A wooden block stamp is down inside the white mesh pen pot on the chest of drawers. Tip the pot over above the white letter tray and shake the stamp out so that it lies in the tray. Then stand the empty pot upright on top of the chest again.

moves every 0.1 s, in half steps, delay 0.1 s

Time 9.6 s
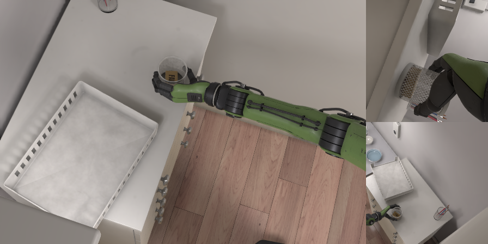C568 R508806407458534584411500455073t515502624i521591626m504590625r488589622e604752345

Rm500493499
Rm500492499
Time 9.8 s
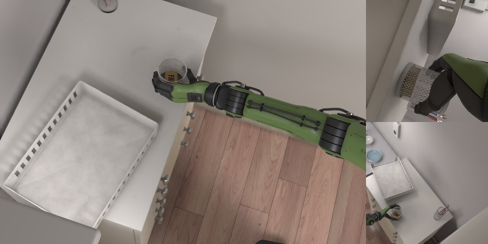C568 R508806407458534584411500455071t515504625i521591626m504590625r488590622e604752345

Rt501527497i499484500
hold
hold
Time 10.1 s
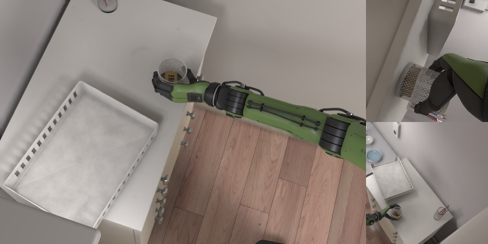C568 R508806407458534584411500455071t516505625i521591626m504590625r488590622e604752345

R500498500
R502486501
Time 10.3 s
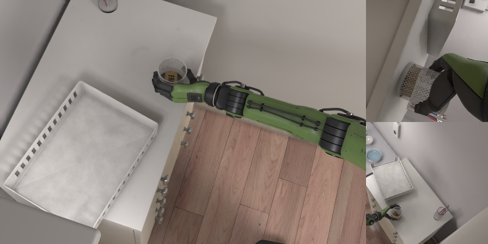C568 R508806407458534584411500455070t516505624i521591625m504590625r487590622e604752345

R500470500499498502500
R494446495
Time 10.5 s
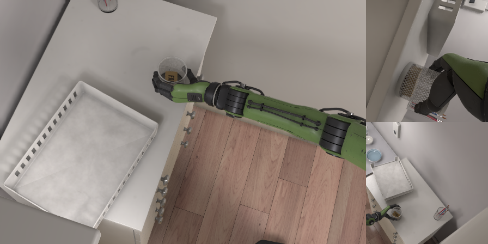C568 R508805408458535584411500455070t516505624i521591625m504590625r487590622e605752346

R485430484496498503500
R465420466490500506500
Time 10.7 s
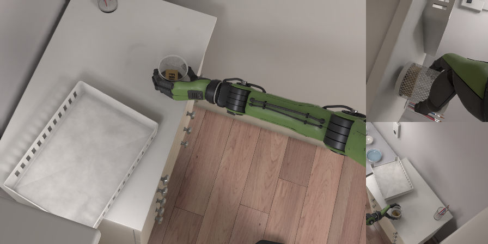C568 R508801407457535583411500454069t516506624i521591625m504590625r487589622e608751347

R447424448483504512500
R432436432475506515500t499525498r500495500
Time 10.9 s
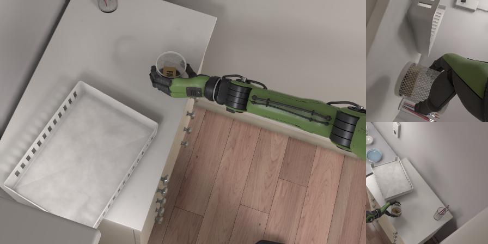C568 R505793404456536582411497454069t516506624i521591625m504590625r487589622e610750349

R425448425472506518500
R426462423467506518500
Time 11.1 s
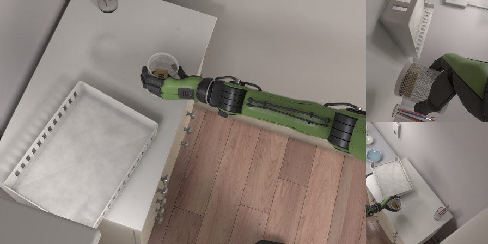C568 R498786398456541580411489457069t516506624i521591625m504590625r487589622e608751347

R430470425465506519500
R435480427465506519500
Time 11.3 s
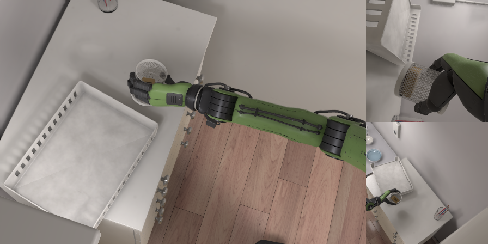C568 R490782390455547576411478461069t516506624i521591625m504590625r487589622e603754343

R440488431465504517500
R448498442466504515500
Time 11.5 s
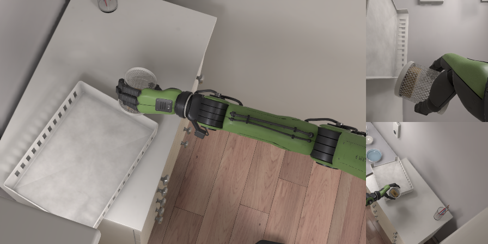C568 R483780382453553571412468466069t516506624i521591625m504590625r487589622e597755339

R459504452470504512500
R471504464478502509500
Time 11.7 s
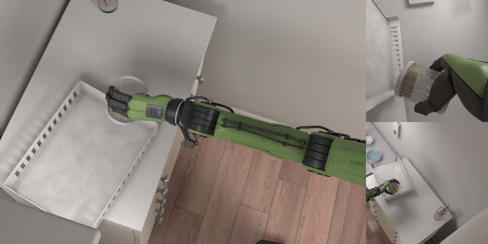C568 R477780376452559565413460472069t516506624i521591625m504590625r487589622e592756335

R483502474484502506500
R493502488492500503500t498526498i500484500
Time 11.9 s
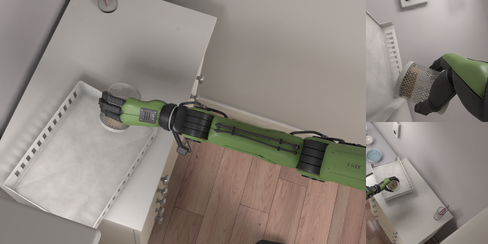C568 R474781372450563560414454476069t516506624i521591625m504590625r487589622e590757332

R498500495
hold
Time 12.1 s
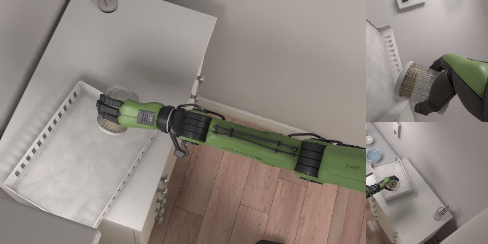C568 R473781371450564558415452478069t515505624i521591625m504590625r487589622e589757331

R501498498
hold
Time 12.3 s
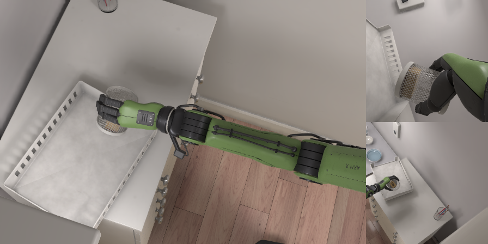C568 R473781371449564558415452478070t514505624i521590625m504590625r487589622e589757331

hold
R496500494495500502500
R491502487489502504500t501526498
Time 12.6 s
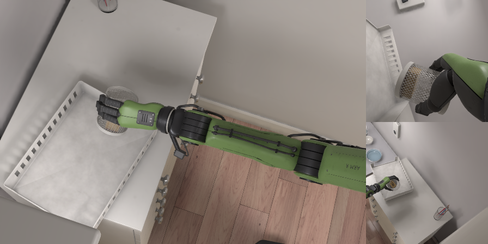C568 R473781370449564558415452478070t514505624i521590625m504590625r487589622e589757331

R480506477483502508500
R473510469478502509500
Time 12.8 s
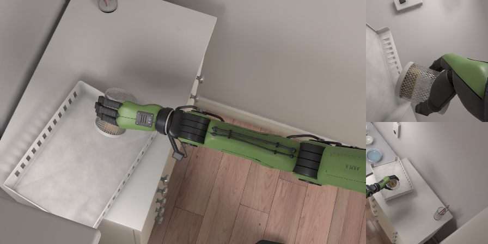C568 R472781369449566555416450481070t514505624i521590625m504589625r487589622e588757330

R467512462471504510500
R467516458466504511500
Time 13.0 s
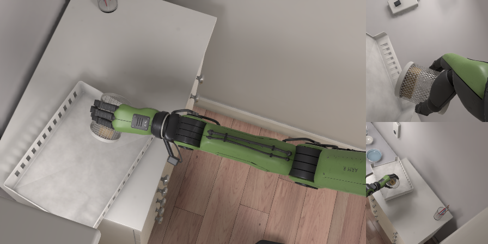C568 R468783365447568550417446486070t514505624i521590625m504589625r487589622e586757328

R467516458463504513500
R469518459463504513500
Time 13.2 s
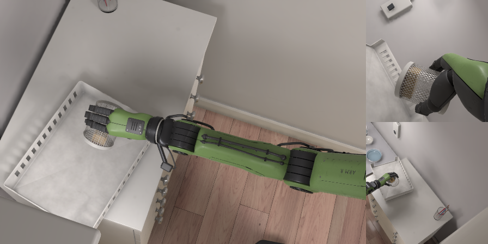C568 R464785360444573540420440497070t514505624i521590625m504589625r487589622e581757325

R469516459463504513500
R471520459463504513500
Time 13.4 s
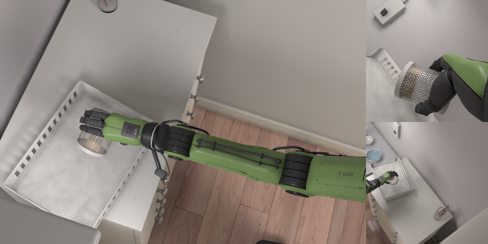C568 R461787355441575531423437507070t514505624i521590625m504589625r487589622e578756322

R472518460463504513500t502526498
R473518463464504511500
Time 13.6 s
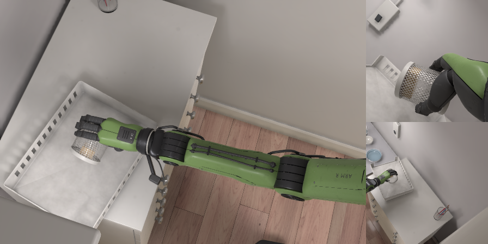C568 R458789352439575524425435514070t514505624i521590625m504589625r487589622e576756321

R475516464464504511500
R477518465464504511500
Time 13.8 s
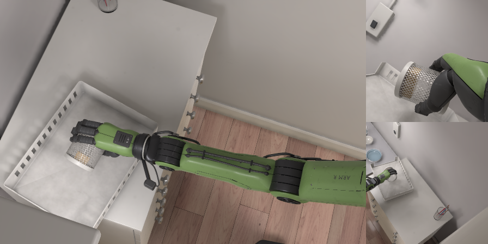C568 R455791348436575515428434524070t515505624i521590625m504589625r487589622e574755319

R479516466464504511500
R481514466464504511500
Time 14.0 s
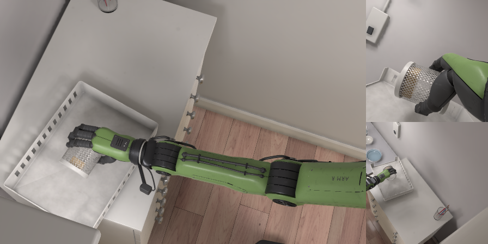C568 R453793344433574507432435533070t515505624i521590625m504589625r487589622e571754318

R482512467463504513500
R484512468461504512500
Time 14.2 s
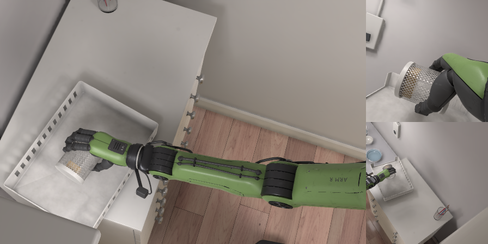C568 R451794340430571498435437543070t515505624i521590625m504589625r487589622e568753316

R484508473464504511500
R486506473466504511500
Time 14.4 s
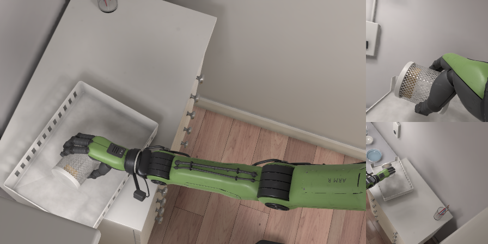C568 R448795336426566488439442554070t515505624i521590625m504589625r487589622e564751315

R484500473468504511500
R487496472469502510500
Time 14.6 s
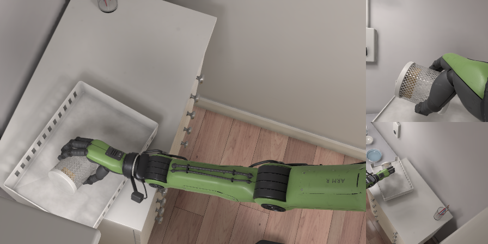C568 R447796333423562482442446561070t515505624i521590625m504589625r487589622e562749314

R497500488473504509500
R508510502476504509500
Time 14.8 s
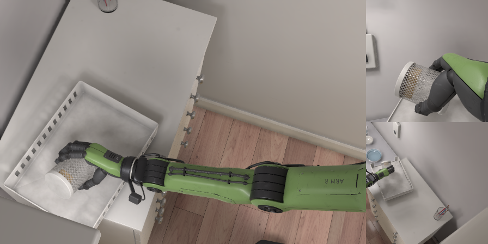C568 R446795331421557476444451567070t515505624i521590625m504589625r487589622e561749313

R500500496476504509500
R488486479475502510500
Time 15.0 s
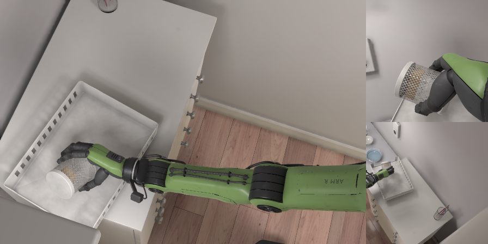C568 R447796332420554474446454571070t515505624i521590625m504589625r487589622e560748313

R496492485478502509500
R511510501481504507500
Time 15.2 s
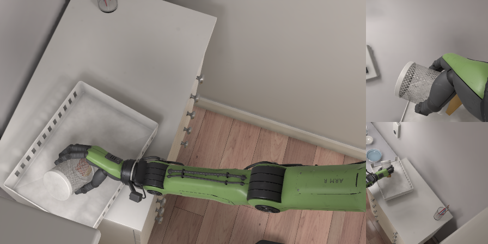C568 R445794329418548470448458575070t515505624i521590625m504589625r487589622e559747313

R506502501484502506500
R491484487486500507500
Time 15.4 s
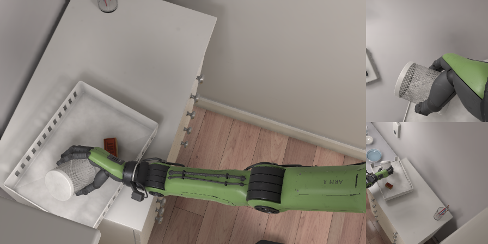C568 R446795330416544468450462578070t515505624i521590625m504589625r487589622e559747313

R488482483
hold
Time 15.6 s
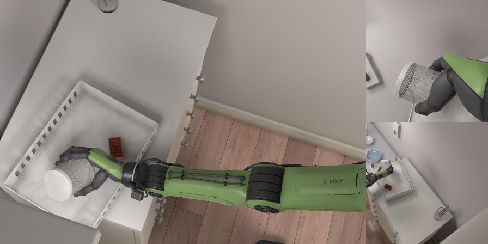C568 R445793328415541466451465580070t515505624i521590625m504589625r487589622e558747312

R499500497500500500500
hold
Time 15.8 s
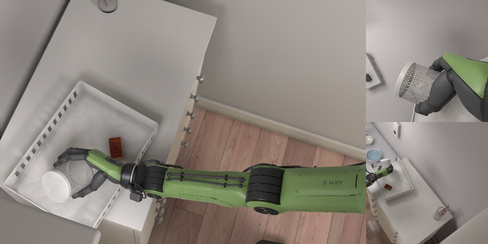C568 R445793327415541466451465580070t515505624i521590625m504589625r487589622e558747312

hold
R501496507504500500500
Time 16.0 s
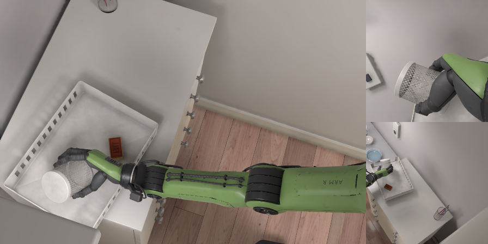C568 R445793327415540465451465580070t515505624i521590625m504589625r487589622e558746312

R502494514510500498500
R506490525520500496500
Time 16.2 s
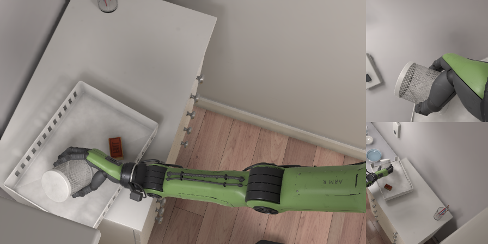C568 R445792328415541466451464579070t515505624i521590625m504589625r487589622e558747312

R509486533527500495500
R513482542532500493500
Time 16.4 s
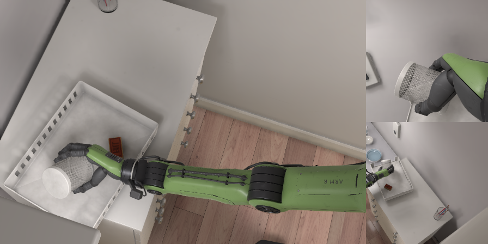C568 R446791332416546471450457575070t515505624i521590625m504589625r487589622e561748313

R513478546537500493500
R519478549537500491500
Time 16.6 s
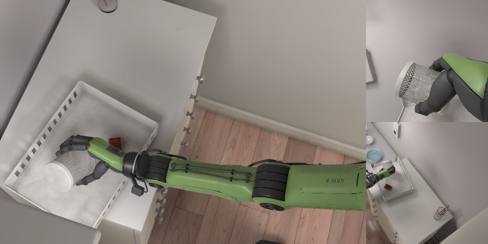C568 R447790336417551475449451571070t515505624i521590625m504589625r487589622e562749314

R520478547538500489500
R524480547538500489500
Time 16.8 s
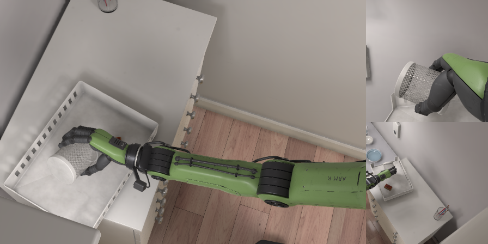C568 R449788342420558485447442562070t515505624i521590625m504589625r487589622e567752318

R524480547538500489500
R529484547539500488500
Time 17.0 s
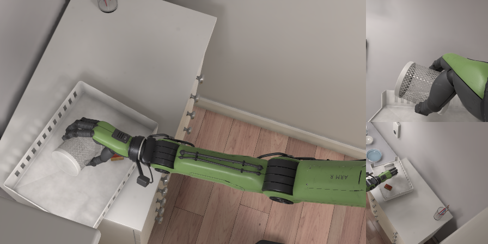C568 R451786346421561491445437555070t515505624i521590625m504589625r487589622e569753319

R530486545539500488500
R532486544539500488500
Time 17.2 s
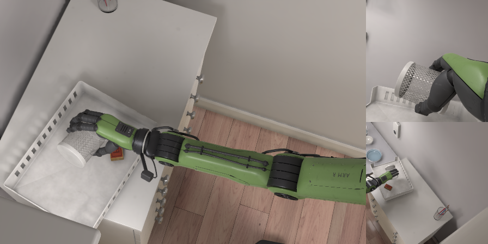C568 R454785351424565500442433546070t515505624i521590625m504589625r487589622e572754321

R534486545537500487500
R536490546537500487500
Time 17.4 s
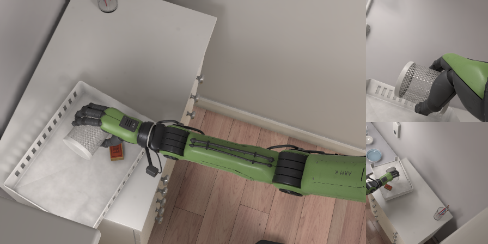C568 R457784356427568509439430536070t515505624i521590625m504589625r487589622e575755324

R536490546537498487500
R537492544537498487500
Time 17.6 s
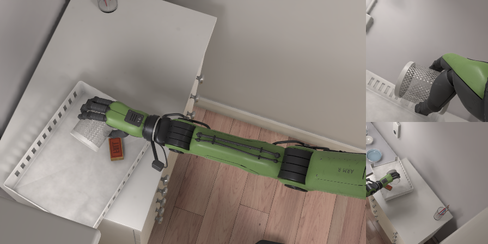C568 R461783361431570517435429527070t515505624i521590625m504589625r487589622e579755326

R537490544537498487500
R539494543536498484500
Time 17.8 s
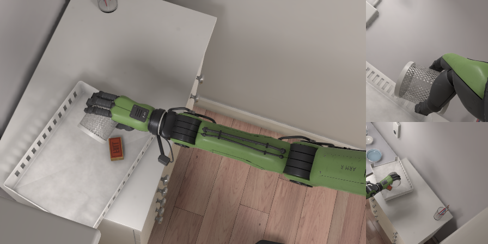C568 R466782367435570529431429514070t515505624i521590625m504589625r487589622e584756330

R539492543536498484500
R541494544536498484500
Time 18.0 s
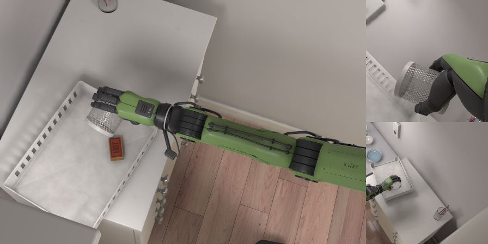C568 R469781371438570535427432507070t515505624i521590625m504589625r487589622e586756332

R541494544536498484500
R544496543536496484500
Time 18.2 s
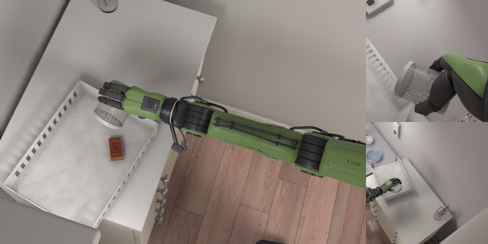C568 R474781376441568544424435498070t515505624i521590625m504589625r487589622e589755335

R544496543536496484500
R543498545536496484500
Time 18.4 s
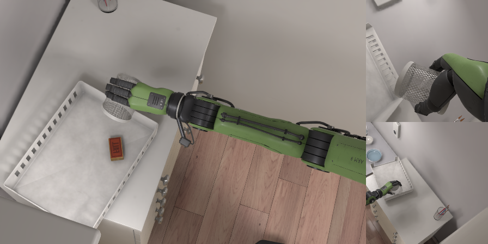C568 R479780382445564554420442487070t515505624i521590625m504589625r487589622e595755339

R543500545536496484500
R543502545535496481500
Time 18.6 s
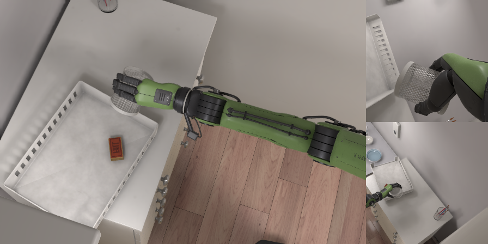C568 R484780387448560561417449478070t515505624i521590625m504589625r487589622e599754342

R544504543535496481500
R544510543535494481500
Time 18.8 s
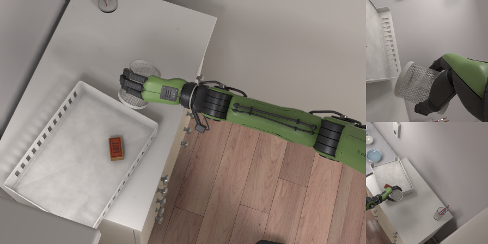C568 R487780390450556566414456473070t515505624i521590625m504589625r487589622e600753344

R546516544535494481500
R546524544534494481500
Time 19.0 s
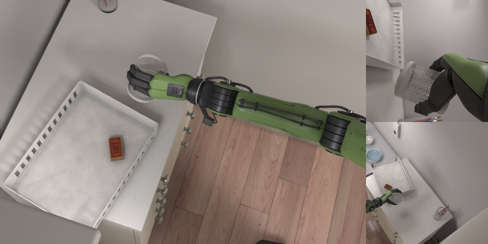C568 R493782396452549573412468464070t516505624i521590625m504589625r487589622e605751347

R546532542534494479500
R547548540533494478500
